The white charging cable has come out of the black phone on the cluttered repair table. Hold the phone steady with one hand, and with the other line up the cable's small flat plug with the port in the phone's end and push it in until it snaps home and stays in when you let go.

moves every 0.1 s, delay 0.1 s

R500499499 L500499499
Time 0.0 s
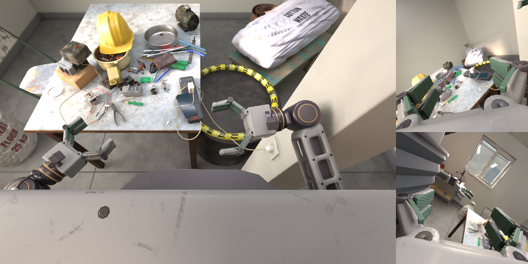C561 R512610312401507486485470594112e594634226 L421630321553507585584513447112e440621185

R500501499 L500501499
R500505499e500507500 L500505499e500507500
R500512498e500515500 L500512499e500515500
R500519498e500522500 L500519499e500522500
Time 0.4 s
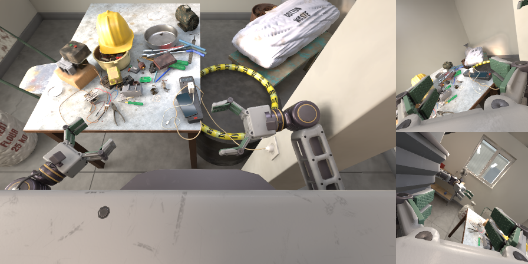C561 R512611312401507486485470594112e594633226 L421631321553508585584513447112e440621185

R500523499e500523500 L500523499e500523500
R500525499e500522500 L500525499e500523501
R500524499e500522500 L500523499e500522501
R500521499e500522500 L500520499e500522500
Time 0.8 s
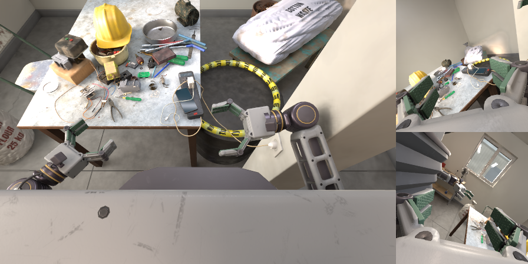C561 R512612312401506486485471594112e594633225 L421632321553508585584513447112e440620185

R500519499e500522501 L500519499e500522500
R500519499e500522501 L500519499e500522500
R501519499e500522501 L500519499e499522500
R501520499e500522501 L500520499e499522500
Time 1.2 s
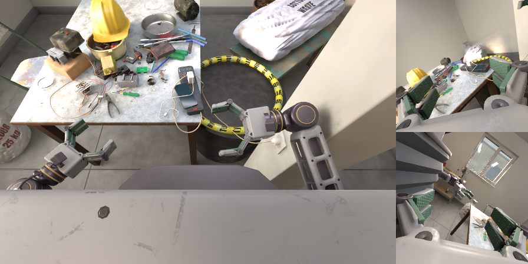C561 R512612312401506486485470594112e593633225 L421632321553507585584513447112e440620185

R500520499e500522501 L500520499e500522500
R500520499e500522501 L500520499e500522500
R500520499e500522501 L500520499e500522500
R500518499e500522501 L500518499e499521500
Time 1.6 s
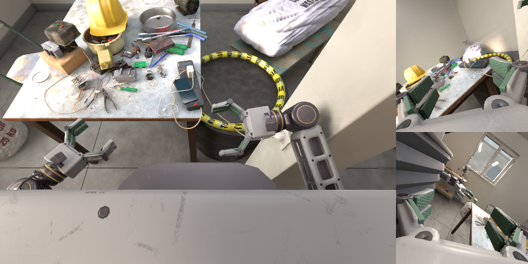C561 R512612312401506486485471594112e593633225 L421632321553507585584513447112e440620185

R500513499e500521502 L500513499e499520499
R500506499e500512502 L500506499e499512499
hold
hold
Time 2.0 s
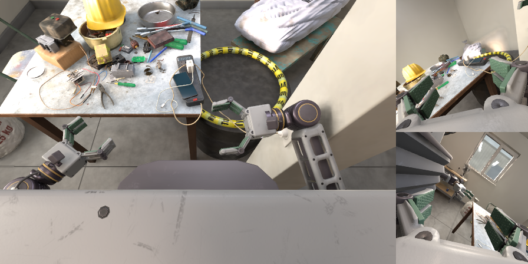C561 R512610312401506486485471594112e594634226 L421630321553507585584513447112e440621185

hold
hold
R498500500500501500500 L504499504497500497500
R496500501499502499500 L507499509493499494500
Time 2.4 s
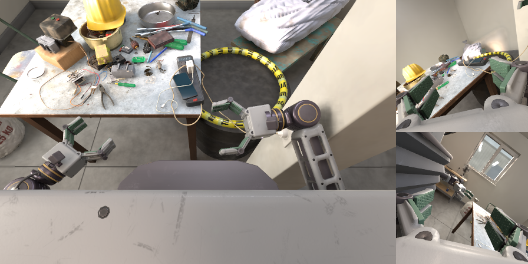C561 R512610312401507486485471594112e594634226 L421630321553508585584512447112e440621185

R494500502499503499500 L510499514489498492500
R493501504499504499500 L513499517486498490500
R492501504498504499500 L514498519485498488500
R491501504498504498500 L513499518485497488500
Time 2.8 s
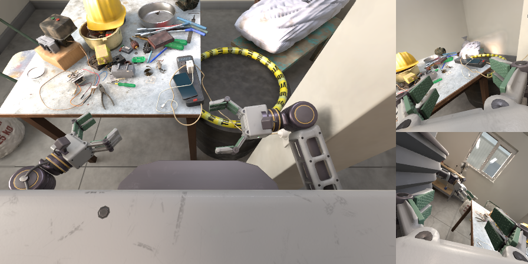C561 R510611313401508491489472595112e593634226 L425630328552515584585492448112e435623186

R491501504498505498500 L513499518485497489500
R492502504498505499500 L513499517486496489500e492510515
R493502504498504499500 L513500517486496489500e496511517
R493501504499504499500 L512500516485495489500e498511519
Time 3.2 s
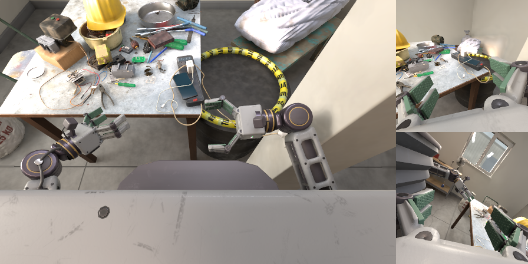C561 R506612315401510497495476597112e591635225 L431630336551524583584467457112e429626191

R493500504499504499500 L512500516485495489500
R493501504498505499500 L512501516485495489500
R493501504498505499500 L512501515485494489500
R493501504498504499500 L511501515486494489500
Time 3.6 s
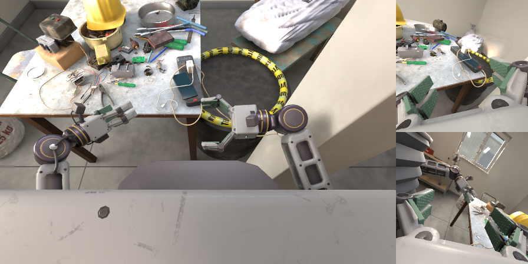C561 R503613318401511503500478598112e589635224 L436631343550534580580446473112e429631200

R493501505498504499500 L511501515486494489500
R493501505498505499460 L511501514485493489460
R494501505499505499460 L511501514485492490460
R494501505499504499460 L511502513486492490460
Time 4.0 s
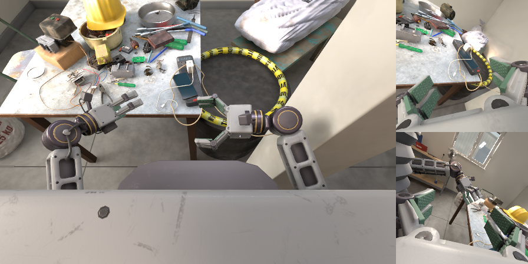C561 R500613320401513509506481598105e588636224 L441632350548543577571430494109e432635210

R494501505498504499460 L510502513486492490460e518507525
R494501505498504499460 L510503513486492490460
R494502505498505499460 L510503512486491490460
R494502505498505499460 L510503512486491491475
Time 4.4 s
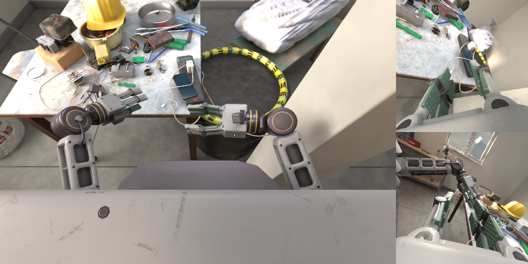C561 R497614322402514514512484598037e586636224 L445634356546551573559421518039e439638221

R494501505498505499472 L510503511487491491500e501503521
R494501506499504499500 L509503511487490491500e496503519
R494501506499504499500 L508504510487490491500
R495501506498504499500 L508503511487489491500e504501520
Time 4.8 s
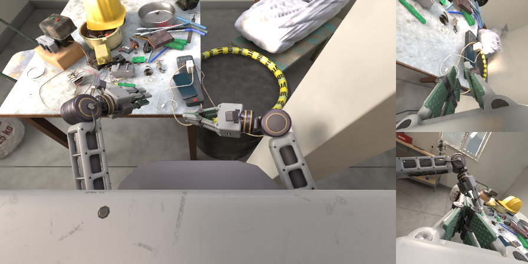C561 R494615325403516520518486597000e583636223 L449636361544559568544420541020e441639229

R496501506498505499500 L509504510487489492500e498501519
R495501506498505500500 L508505509487489492500e501500519
R495501506498505500500 L507505509487489492500e497500518
R495501506499504499500 L508505509487488492500e487500517
